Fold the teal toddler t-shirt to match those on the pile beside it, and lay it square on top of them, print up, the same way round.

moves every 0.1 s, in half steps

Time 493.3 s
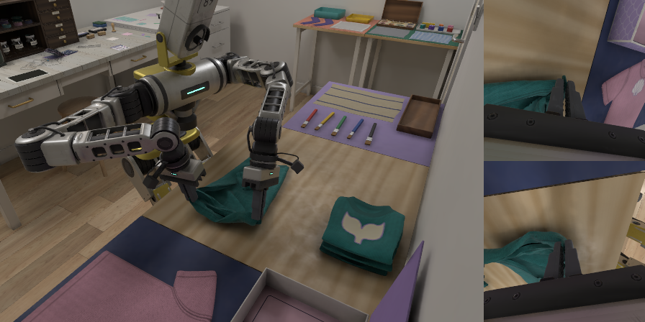C534 R472655428518597515409511541005e390611416 L514655410491589456453457423006e529600506

R494504490 L493502492
R495502493500502498500 L495502495498500502500
hold
hold
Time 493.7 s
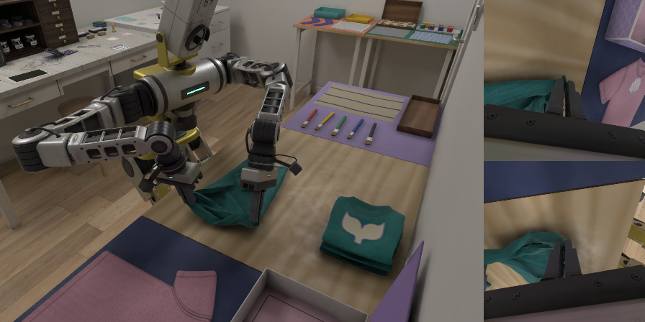C534 R470655426520597515410512542005e388611417 L513655409490588454453455424006e529601506

L500500500
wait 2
R498504500 L500502500
R498506500 L500504498
R496512499499498504500 L501512494498500502500
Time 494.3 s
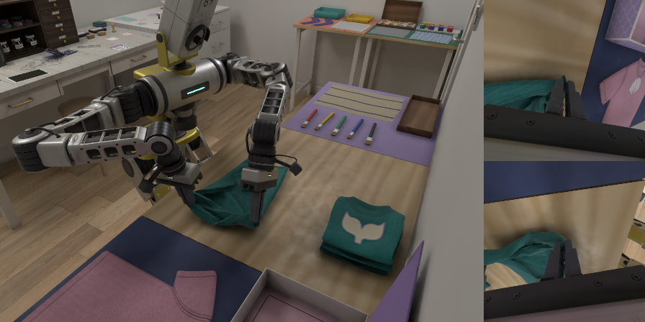C534 R470656426520597515410512542005e388611417 L513656409490588453453455424006e528601506

R494518499497498505500 L502518492
R492522498495500505500 L506520493498500502500
R492524500495500505500 L504520493496500501500
R494524501496500507500 L503520495
